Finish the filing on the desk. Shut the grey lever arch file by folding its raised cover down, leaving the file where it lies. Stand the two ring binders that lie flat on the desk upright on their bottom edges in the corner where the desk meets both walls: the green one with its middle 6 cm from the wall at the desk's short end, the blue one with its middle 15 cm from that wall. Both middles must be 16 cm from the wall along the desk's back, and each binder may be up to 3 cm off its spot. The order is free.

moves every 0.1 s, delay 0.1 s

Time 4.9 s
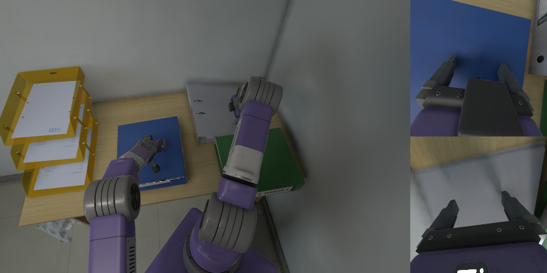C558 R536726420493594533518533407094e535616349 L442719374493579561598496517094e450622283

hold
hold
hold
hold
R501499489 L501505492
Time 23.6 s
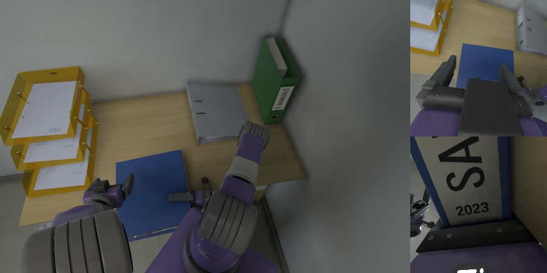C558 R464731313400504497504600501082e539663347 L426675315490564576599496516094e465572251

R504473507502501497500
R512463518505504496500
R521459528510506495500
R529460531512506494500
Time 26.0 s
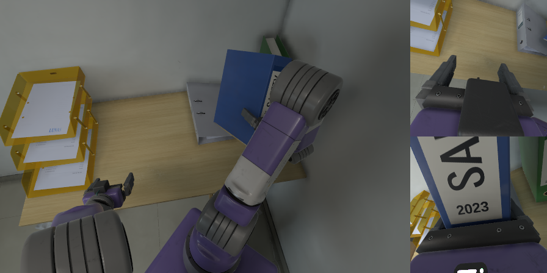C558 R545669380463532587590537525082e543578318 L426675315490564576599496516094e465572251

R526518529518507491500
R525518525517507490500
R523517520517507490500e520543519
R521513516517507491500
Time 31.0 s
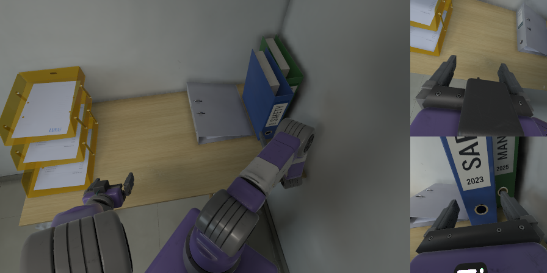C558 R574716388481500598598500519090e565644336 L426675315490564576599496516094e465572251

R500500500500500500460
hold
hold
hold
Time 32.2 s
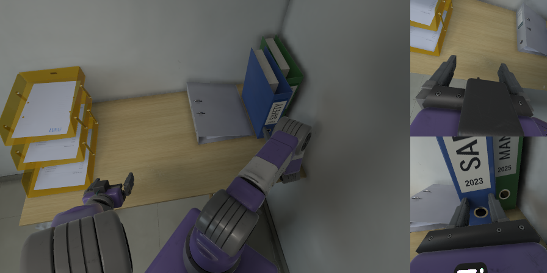C558 R573716395481500598598500519042e563645337 L426675315490564576599496516094e465572251

R494499530
R494499529e495502504
R495500528
R496500524
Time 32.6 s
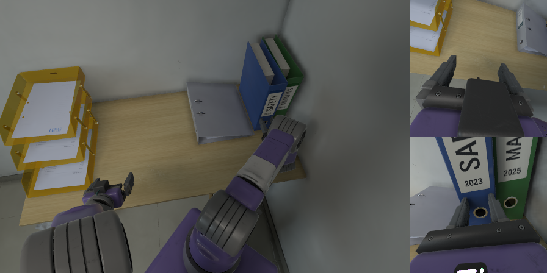C558 R571716407481500598598500519042e560645339 L426675315490564576599496516094e465572251

R496500519
R497500512
hold
hold
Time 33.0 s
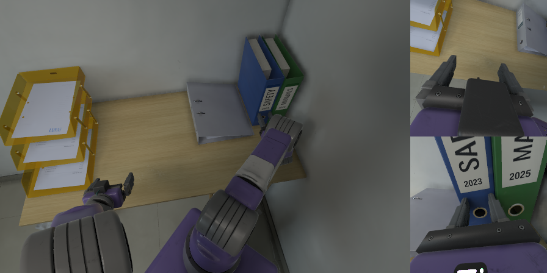C558 R569716413481500598598500519042e558646341 L426675315490564576599496516094e465572251

hold
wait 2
R502500489
R503499478499500500521
R502492471494500499500
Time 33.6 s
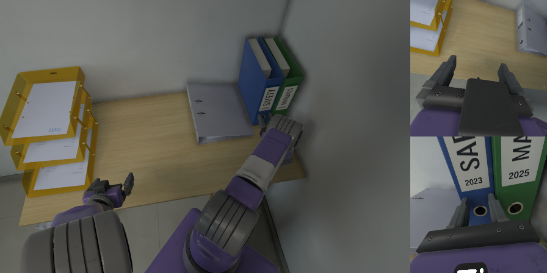C558 R570716410481500598598500519042e559646340 L426675315490564576599496516094e465572251

R499484469488500498540
R496480470485500497539
R495480473485500497534
R496485480489500498500
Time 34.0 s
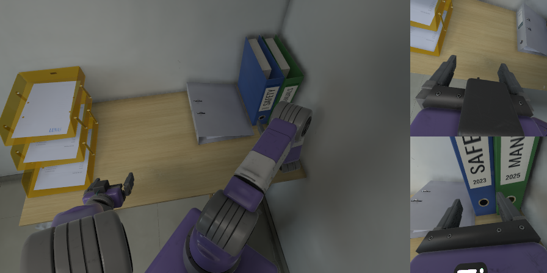C558 R569710397482518597598500518082e559630340 L426675315490564576599496516094e465572251

R497490487492499499500
R498495494
hold
R500501500500500500500
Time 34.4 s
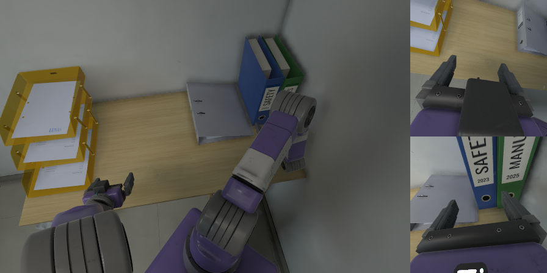C558 R568706392482527594598501519094e556618340 L426675315490564576599496516094e465572251

hold
R500500500
hold
hold
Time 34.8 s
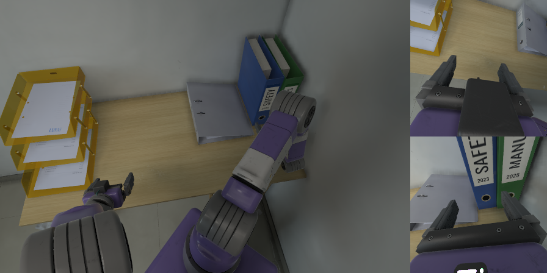C558 R568706392482527595598501518094e556619340 L426675315490564576599496516094e465572251

hold
hold
hold
hold
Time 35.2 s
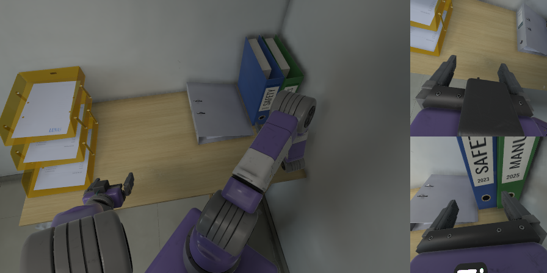C558 R568706392482527595598501518094e556619340 L426675315490564576599496516094e465572251

done
